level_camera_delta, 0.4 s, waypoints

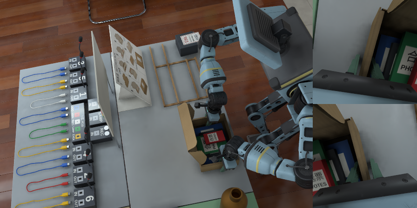R 107 1610 935, -23 97 -3, -14 0 99, 31. L 157 1610 681, -24 97 -4, -19 -1 98, 31. Base. Camera 2407, -8 83 55, 99 10 0

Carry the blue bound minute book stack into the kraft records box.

R502501502497499500505 L501501498503502500505 B500500500
